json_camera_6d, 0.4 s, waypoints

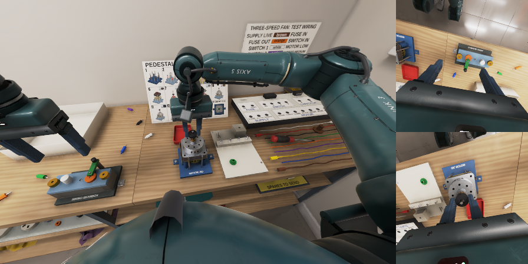R -18 0 437, 1 71 71, -99 12 -11, 29. L -307 46 294, 1 70 71, -99 13 -12, 88. Base. Head -10 45. Camera 472, 0 -71 -71
{"right": {"position": [-0.018, 0.000, 0.437], "rotation": [0.163, 0.698, -0.697, -0.987, 0.120, -0.110], "gripper": 0.029}, "left": {"position": [-0.307, 0.046, 0.294], "rotation": [0.172, 0.700, -0.693, -0.985, 0.128, -0.116], "gripper": 0.088}, "base": [0.000, 0.000, 0.000], "head": [-0.166, 0.785]}

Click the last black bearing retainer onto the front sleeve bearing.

{"right": {"position": [-0.018, 0.014, 0.451], "rotation": [0.163, 0.700, -0.696, -0.987, 0.118, -0.112], "gripper": 0.000}, "left": {"position": [-0.307, 0.046, 0.295], "rotation": [0.172, 0.700, -0.693, -0.985, 0.127, -0.116], "gripper": 0.088}, "base": [0.000, 0.000, 0.000], "head": [-0.165, 0.785]}
